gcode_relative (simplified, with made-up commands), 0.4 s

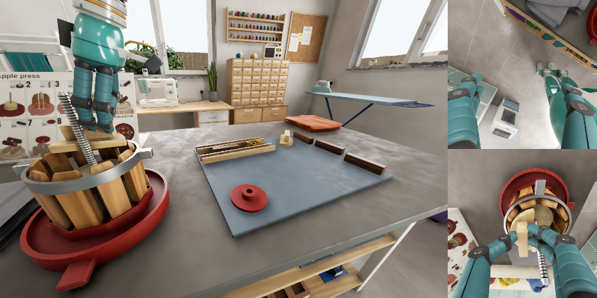R 514 -80 1000, 17 24 -96, -90 43 -5, 12, tips 0 -15 145, 12 15 147, -12 15 147. L 275 392 1181, 0 0 -100, 0 -100 0, 126, tips 0 75 145, 12 -74 147, -12 -74 147. Base. Head -42 26. Camera 176 -62 1071, 67 -61 -44, -67 -74 0

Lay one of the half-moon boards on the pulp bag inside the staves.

T1 G91 G1 X-1.3 Y1.2 Z-30.5 A0.0 B0.0 C0.0 S0.1
